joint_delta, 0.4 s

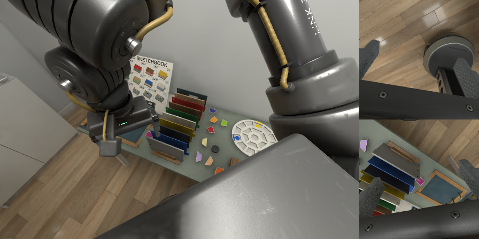R joints 126 0 -88 124 -69 30 -140, 317 6 328, 0 0 -100, 0 100 0, 110. L joints -29 137 21 111 -59 31 141, 456 440 309, 0 0 -100, 0 -100 0, 110. Torso joints 692. Base. Head -25 53. Camera 117 -31 639, 54 -25 -80, -42 -91 0

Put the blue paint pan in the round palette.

R462500444464486448613463 L499501501499501500500500 B500500500
